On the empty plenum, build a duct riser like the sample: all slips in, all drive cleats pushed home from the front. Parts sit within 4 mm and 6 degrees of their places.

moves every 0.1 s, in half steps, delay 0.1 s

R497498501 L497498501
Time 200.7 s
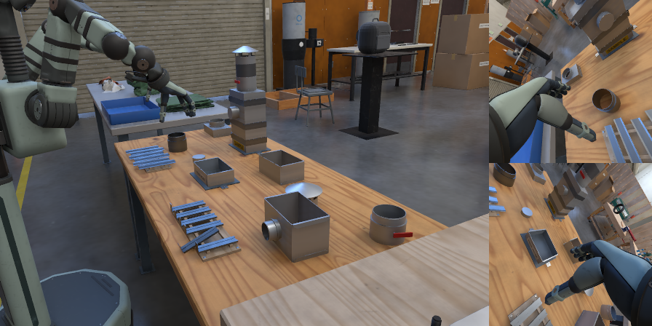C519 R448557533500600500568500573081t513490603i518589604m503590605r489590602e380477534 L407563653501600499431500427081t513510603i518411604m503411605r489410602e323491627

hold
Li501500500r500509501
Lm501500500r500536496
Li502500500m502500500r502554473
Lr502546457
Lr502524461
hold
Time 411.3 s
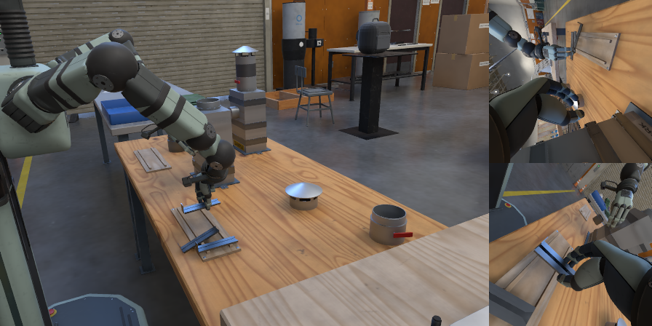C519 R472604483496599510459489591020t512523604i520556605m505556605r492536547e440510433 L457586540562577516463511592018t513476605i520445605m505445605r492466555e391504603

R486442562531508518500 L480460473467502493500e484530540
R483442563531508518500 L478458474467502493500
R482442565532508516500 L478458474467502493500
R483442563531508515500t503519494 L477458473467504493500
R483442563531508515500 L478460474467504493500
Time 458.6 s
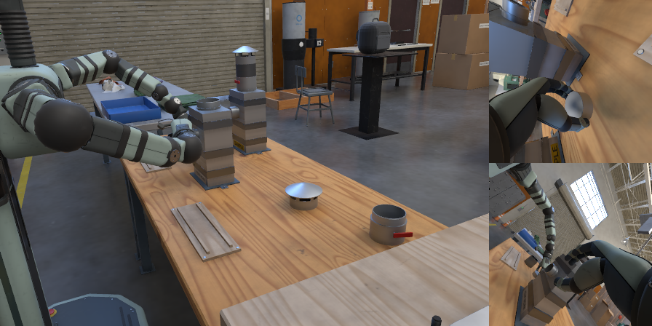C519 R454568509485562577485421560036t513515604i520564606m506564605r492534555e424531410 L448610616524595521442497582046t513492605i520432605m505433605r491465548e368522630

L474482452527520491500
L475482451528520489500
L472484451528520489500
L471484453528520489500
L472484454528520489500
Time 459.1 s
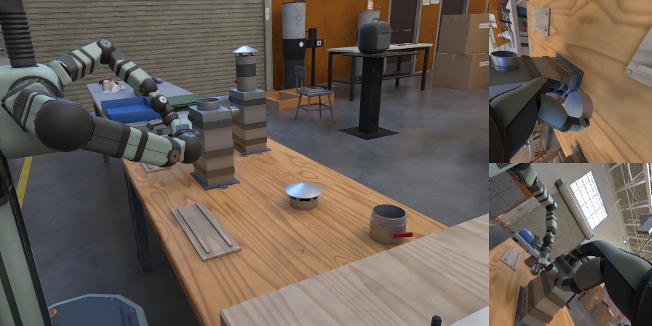C519 R454568509485562577485421560036t513515604i520564606m506564605r492534555e424531410 L443605604537585537456481588046t513492605i520432605m505433605r491464547e365512629

L472484454528522489500
L472484454528520489500
L472484454528520489500
L474484455526520488500e520484480
L475486458526520488500e524486477
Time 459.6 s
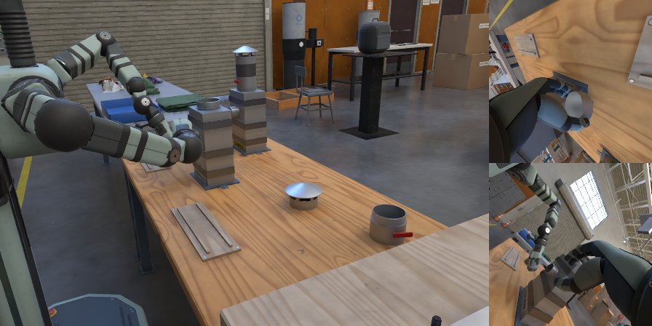C519 R454568509485562577485421560036t513515604i520564606m506564605r492534555e424531410 L435600591556566550472458586046t513492605i520432605m505433605r491464547e369505624

L480484461528520489500e531484470
L484484461528520489500
L490484463528520489500
L497484465528520489500
L502484468528520489500
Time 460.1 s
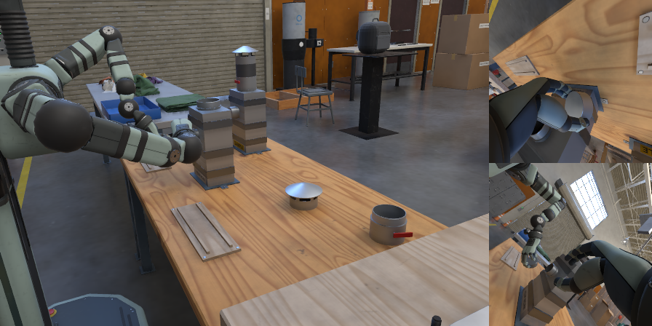C519 R454568509485562577485421560036t513515604i520564606m506564605r492534555e424531410 L432595580572546553483438577046t513492605i520432605m505433605r491464547e377500615

L504486472528520489500
L506484473528520489500
L506484473526520488500
L506484473526520488500
L506484475528518489500
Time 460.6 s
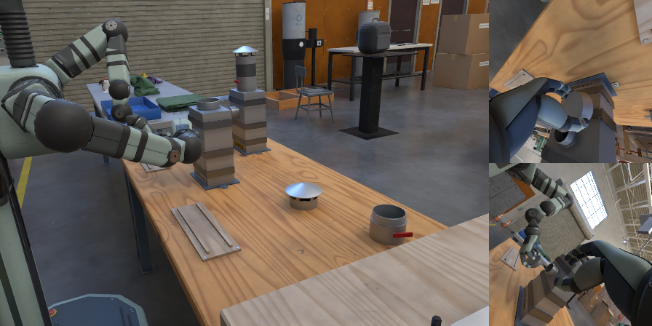C519 R454568509485562577485421560036t513515604i520564606m506564605r492534555e424531410 L435590571585524547489421561046t513492605i520432605m505433605r491464547e388496598

L507484474528518489500
L508484472529520488500
L507484474529520488500e522502429
L506482475528520489500e517506437
L506484475527518491500e515512450
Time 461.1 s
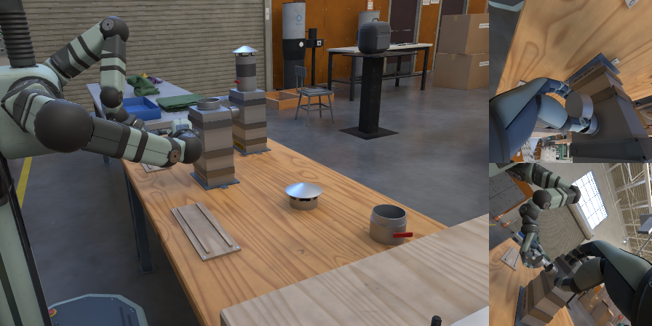C519 R454568509485562577485421560036t513515604i520564606m506564605r492534555e424531410 L438585563594504533490409540046t513492605i520432605m505433605r491464547e396494577

L510486480525518490500e514518471
L520492491517512492500e506510516
L527494506508506495500e495502544
L520498510
L508498505
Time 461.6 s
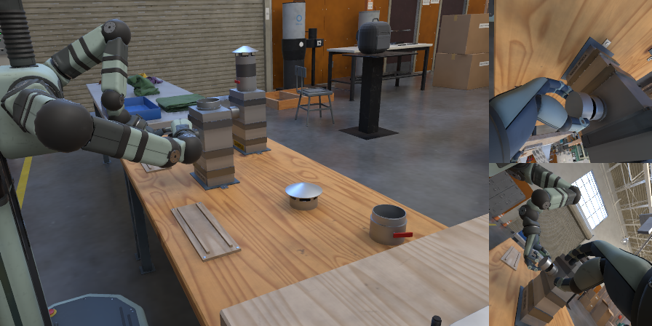C519 R454569509485562577485421560036t513515604i520564606m506564605r492534555e424531410 L443583560597493522488404526046t513492605i520432605m505433605r491464547e398496575

L500498500
hold
hold
hold
hold
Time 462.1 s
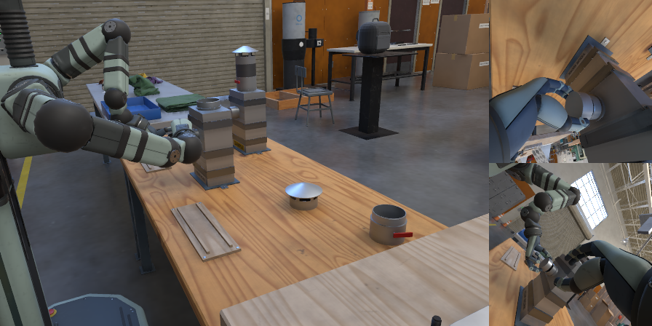C519 R454568509485562577485421560036t513515604i520564606m506564605r492534555e424531410 L444582560597493522488404526046t513492605i520432605m505433605r491464547e397496577

hold
L500500500500502500500
L504500500
L506500502
L506500502
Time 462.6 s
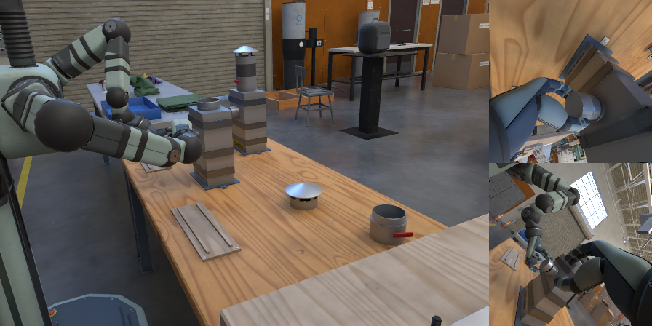C519 R454568509485562577485421560036t513515604i520564606m506564605r492534555e424531410 L445583560598493521488404526046t513492605i520432605m505433605r491464547e397496579

L504500500
L505498503
L505498503
L505498503
L504500505
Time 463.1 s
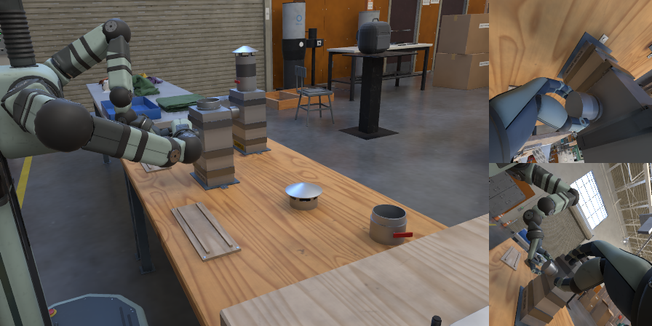C519 R454568509485562577485421560036t513515604i520564606m506564605r492534555e424531410 L448583561598493521488404526046t513492605i520432605m505433605r491464547e396496581

L506498506
L507498504
L505498503
L505498503e498494496
L504498505e496490488
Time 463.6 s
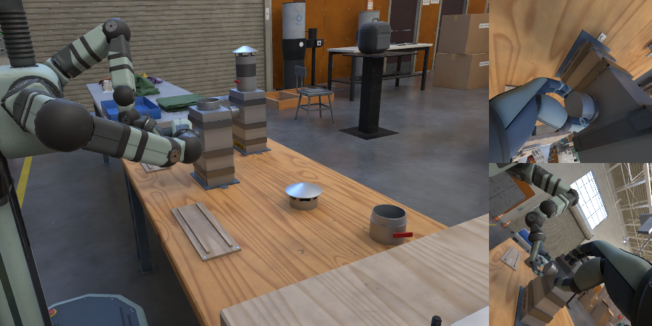C519 R454568509485562577485421560036t513515604i520564606m506564605r492534555e424531410 L450583562598493521488404526046t513492605i520432605m505433605r491464547e395495583

L504498505e497490486
Le500496493
L499500502
Li498511498m500511498
hold
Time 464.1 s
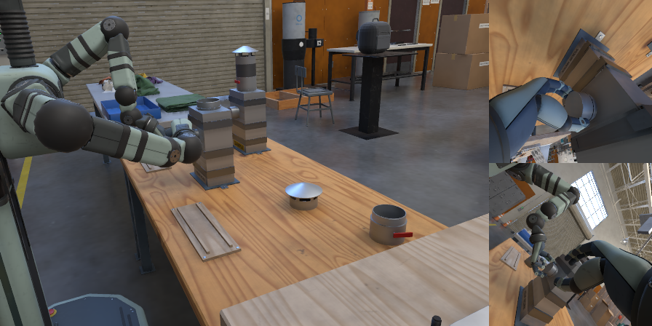C519 R454568509485562577485421560036t513515604i520564606m506564605r492534555e424531410 L451583563598493521488404525046t513492605i520432605m505433605r491464547e395494580

Lt502483498i499509499m500509499
L496498500t501494500i500503500m500503500
Lt500501500i501500500m500500499
Li500499500m500499499
Li500499500
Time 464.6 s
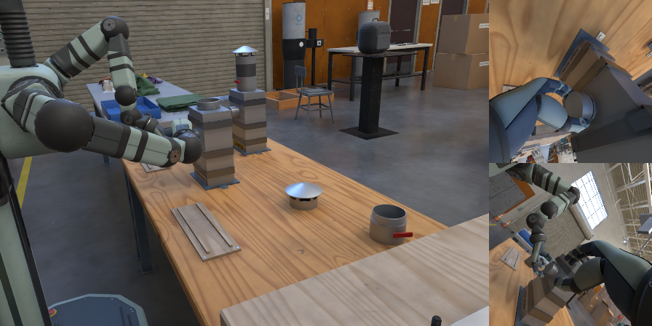C519 R454568509485562577485421560036t513515604i520564606m506564605r492534555e424531410 L451583563598493521488404526049t513493605i520431605m505432605r491464547e395494580

Lt500501500i500499500m500499500
Lt500502500i500497500m500498500
Lt500506500i500493500m500492500r500501502
Lt500508500i500491500m500489500r500501504
L494500501t500506500r500501504
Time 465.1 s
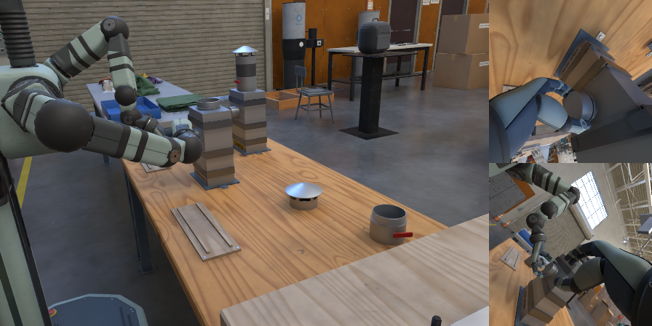C519 R454568509485562577485421560036t513515604i520564606m506564605r492534555e424531410 L451583563598493521488404525058t513497605i520426605m505427605r491465548e395494580

L493500500r500501505
L488500497m500499500r500501505
L481498493
L474498488
L471494486r500500501
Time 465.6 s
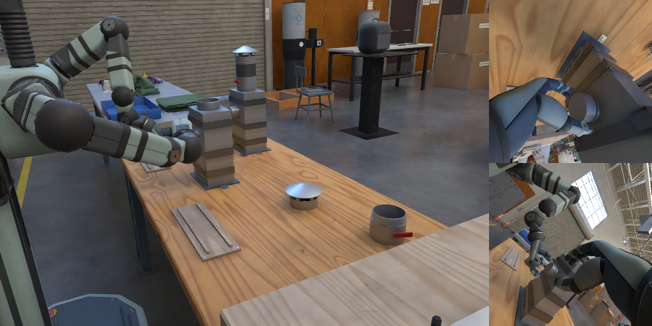C519 R454568509485562577485421560036t513515604i520564606m506564605r492534555e424531410 L448583562598493521488404526069t513502605i520421605m505420605r491466555e395494579

L477470492
L486444503
L497456508500500500500
L506482509
L509496508
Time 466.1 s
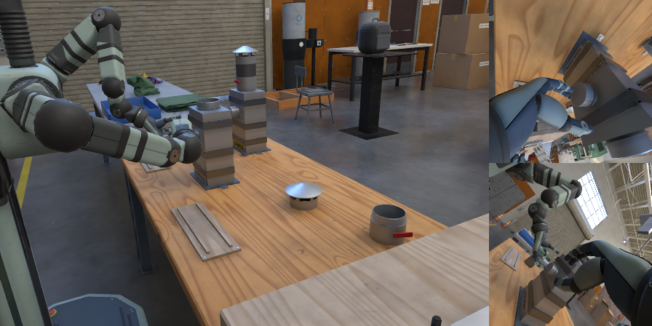C519 R453568509485562577484421560036t513515604i520564606m506564605r492534555e424531410 L445574561598493521488404526069t513502605i520421605m505420605r491466555e391487577

L507500504
hold
hold
L497498501
hold
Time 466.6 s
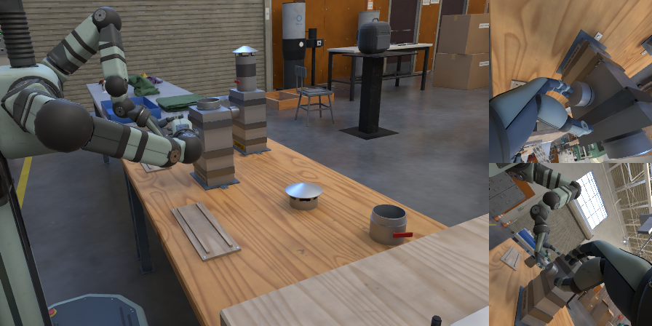C519 R454568509485562577485421560036t513515604i520564606m506564605r492534555e424531410 L447574562598493521488404525069t513502605i520421605m505420605r491466555e390487580

hold
hold
R490488482 L481498493
R483478463 L467494488498498499500e505496463
R476470444 L471470498492492497500e484478485
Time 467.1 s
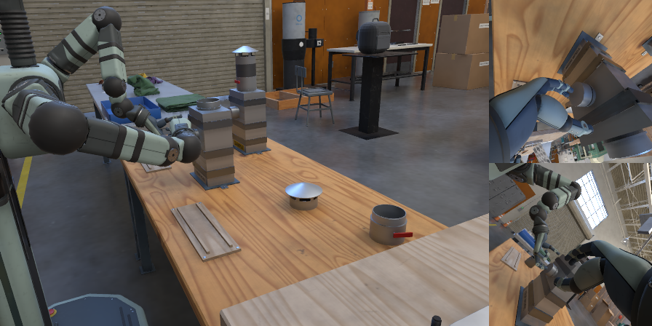C519 R453567507485562577485422560036t513515604i520564606m506564605r492534555e422532408 L445574561598494521488404526069t513502605i520421605m505420605r491466555e390486578

R469462433 L482446517484484499500e456458524
R467458429500500500500 L496428536477480499500
R467458429 L505420548474478500500
R469462430 L510416551472478499500
R471466434 L512416548472478499500
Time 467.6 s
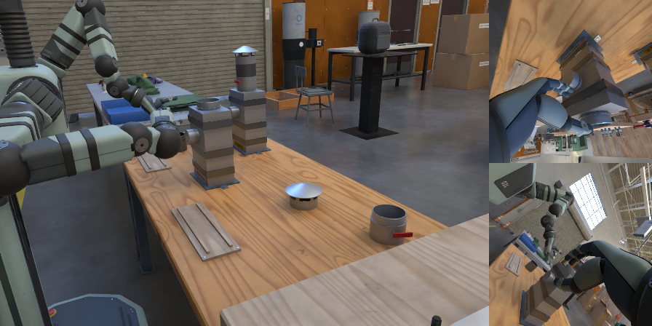C519 R445557487486562577485421560036t513515604i520564606m506564605r492534555e400545398 L443557569593498537482410541069t513502605i520421605m505420605r491466555e376476587

R476470444 L513416546475476498500
R482476458 L512414548475476498500e430488543
R491486477 L510416547474478500500
L510422547475480498500
L509438539479484499500
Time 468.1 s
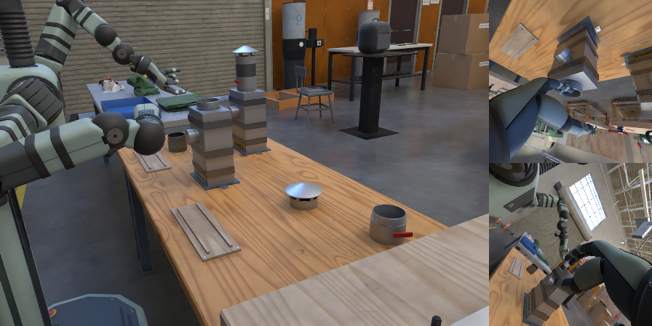C519 R441551476485562577485421560036t513515604i520564606m506564605r492534555e390548397 L446534583583509555471423557069t513502605i520421605m505420605r491466555e354471601

L506452528486486500500
L501472513493492500500
L498490503
hold
hold
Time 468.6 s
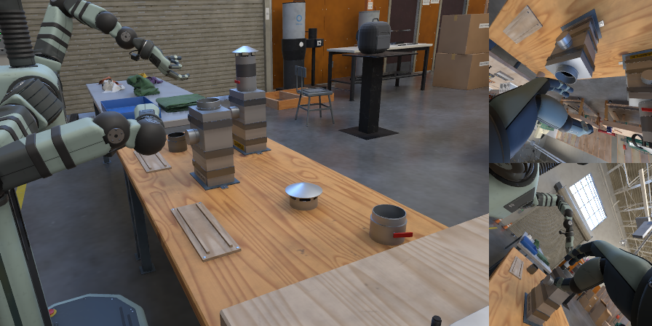C519 R441551476485562577485421560036t513515604i520564606m506564605r492534555e391548397 L448526588578515561466428561069t513502605i520421605m505420605r491466555e348471603

hold
hold
L497500501
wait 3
B502496497
B505489492
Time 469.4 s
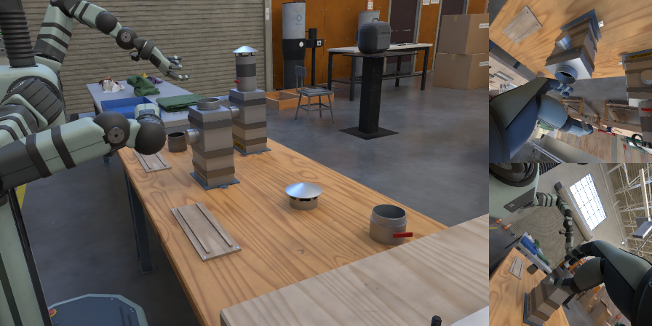C519 R441551476485562577485422560036t513515604i520564606m506564605r492534555e391548397 L448526588578515561466428561069t513502605i520421605m505420605r491466555e348471603

L501500498 B508481486
R504502493502500501500 B511474481
B514466475
B517459470
B519454466
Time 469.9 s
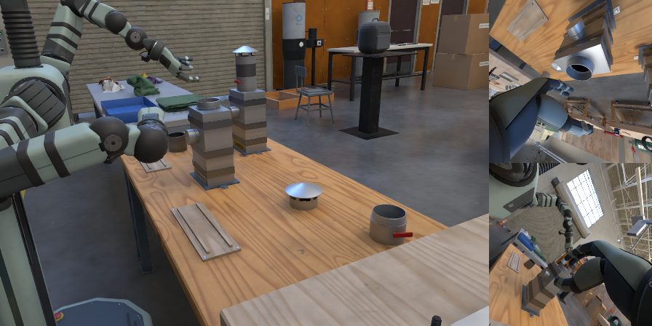C519 R448551462490562578488421561036t513515604i520564606m506564605r492534555e393548385 L461527574582515556470428563069t513502605i520421605m505420605r491466555e364471594

B521450463
B522445460
B523441457
R496500500 B525439455
B525438454
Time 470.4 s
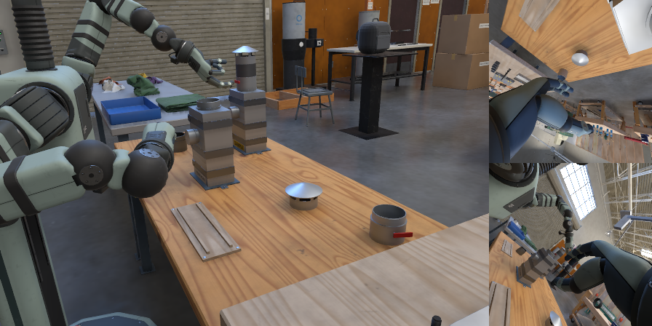C519 R462551424501562579498421562036t513515604i520564606m506564605r492534555e396548357 L492527533589515543480428567069t513502605i520421605m505420605r491466555e398471567

B525437454
B525436454
B525437455
B524441457
B523444458
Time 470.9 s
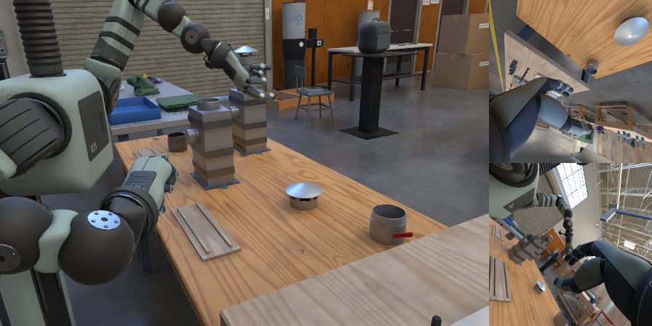C519 R471551377515562577509421561036t513515604i520564606m506564605r492534555e394548322 L519527478595515527492428569069t513502605i520421605m505420605r491466555e433471529

B521449462
B519454466
B517459470
B514465475
B511472480
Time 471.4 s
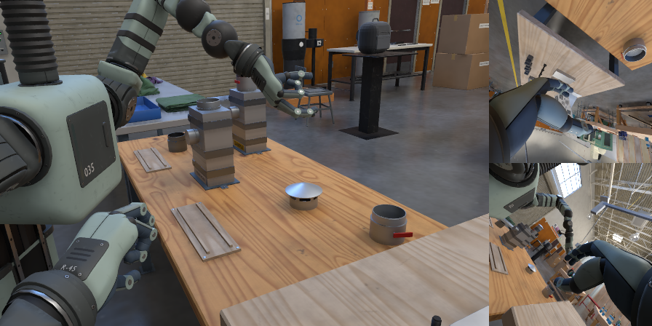C519 R472551338526561575517421559036t513515604i520564606m506564605r492534555e388548296 L534527432598515513501428569069t513502605i520421605m505420605r491466555e456471495

B508480485
B506488491
hold
hold
hold
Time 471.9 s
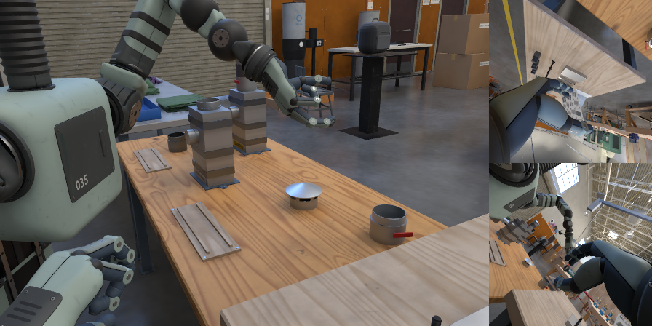C519 R471551325529561573520421558036t513515604i520564606m506564605r492534555e385548286 L538527415599515509505428569069t513502605i520421605m505420605r491466555e463471482

hold
hold
hold
hold
hold
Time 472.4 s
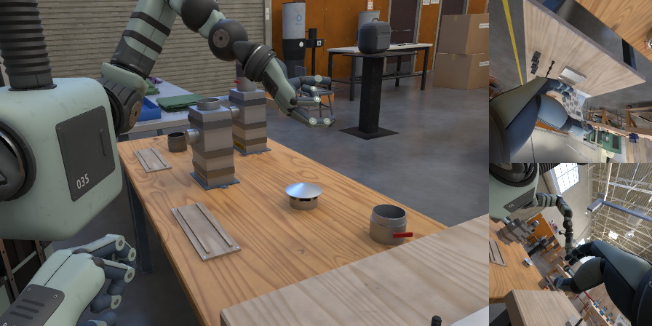C519 R471551325529561573520421558036t513515604i520564606m506564605r492534555e386548286 L538527416599515509505428569069t513502605i520421605m505420605r491466555e463471482

hold
hold
L504512509495494504500t500502500i500497500m500498500
L510524518488488507500t500505500i500494500m500494500
L518536528483484508500t500508499i500492499m500491500
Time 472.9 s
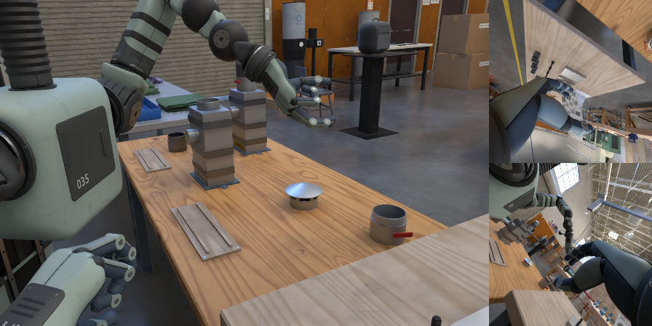C519 R471551325529562573520421558036t513515604i520564606m506564605r492534555e386548286 L538527416598515509505429570069t513502605i520421605m505420605r491466555e463471482

L522544533481480511500i500494499m500492500
L522548536477478514500t500504499
L521548535477478514500
L521548535477476514500
L522550536477476514500
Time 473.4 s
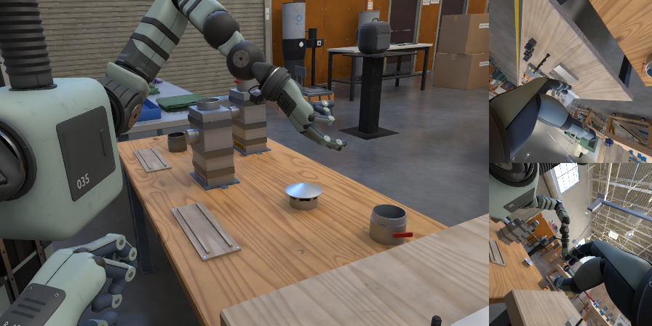C519 R471551325529562573520421558036t513515604i520564606m506564605r492534555e386548286 L544540425592530524497444583081t513510603i520412604m505411605r491466555e470477486

L524550537477478514500
L524548537479478515500
L524548537477476514500e525538521
L524550537478476512500e524540522
L524550537478478512500e521540523
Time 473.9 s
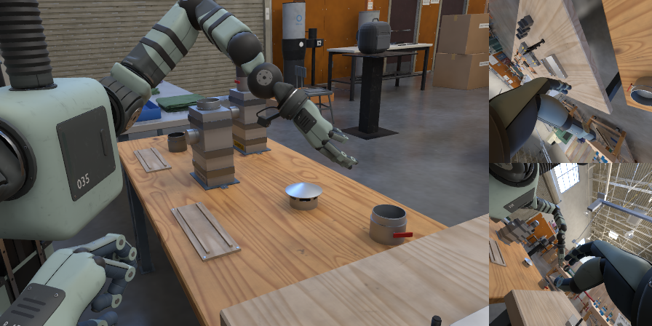C519 R471551325529562573520421558036t513515604i520564606m506564605r492534555e386548286 L551555435580549535483462591081t513510603i520412604m505411605r491466555e477486491

L524548537477478514500
L526548538477478514500
L528550537477476514500
L535550534477476514500
L543548532477478514500
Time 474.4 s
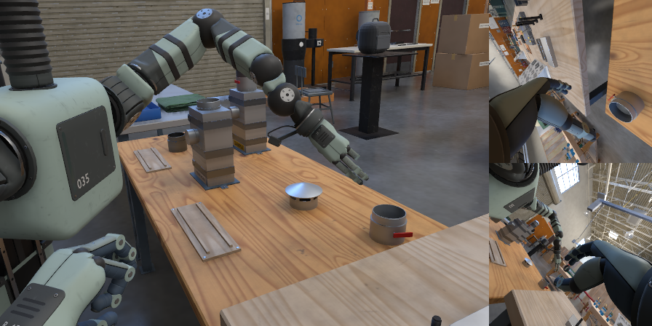C519 R471551325529562573520421558036t513515604i520564606m506564605r492534555e386548286 L558570445564566539466478592081t513510603i520412604m505411605r491466555e482496497

L552548533477478514500
L559548533477478514500
L568548531480478513500
L573548530480478513500
L574546529478478512500
